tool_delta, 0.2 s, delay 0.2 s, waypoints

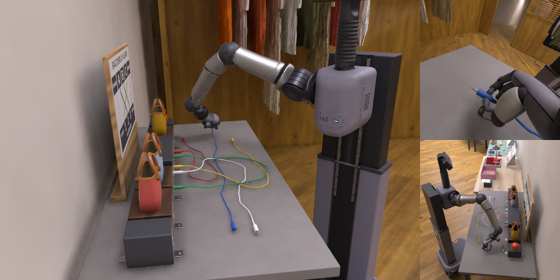R -13 531 1592, -9 87 48, 98 0 18, 3, tips 15 27 90, 16 47 92, 5 37 57, -8 35 50. Base. Camera 562, -1 35 94, 100 4 0

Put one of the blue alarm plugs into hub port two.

R503501495499500500497t500504498i501497498m500500500r500500500 B500500500
